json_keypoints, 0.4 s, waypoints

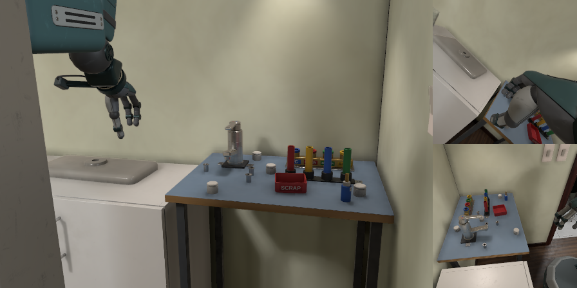R 433 29 1061, 25 3 -97, 97 1 25, 51, tips 15 14 124, 21 80 125, 4 80 125. Base. Camera -383 -374 1231, 95 21 -24, 21 -98 -3
{"arm": {"points": [403.4, 25.9, 1176.8, 398.5, 28.6, 1051.8, 467.4, 29.3, 1069.3], "thumb": [15.2, 14.0, 124.2], "index": [21.1, 80.1, 125.2], "middle": [4.2, 79.9, 125.2]}, "base": [0.0, 0.0, 0.000]}

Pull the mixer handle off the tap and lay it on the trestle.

{"arm": {"points": [502.2, -122.9, 1180.6, 472.1, -113.3, 1059.3, 541.0, -134.9, 1062.0], "thumb": [15.4, 13.1, 124.3], "index": [21.1, 80.7, 125.2], "middle": [4.1, 80.2, 125.2]}}
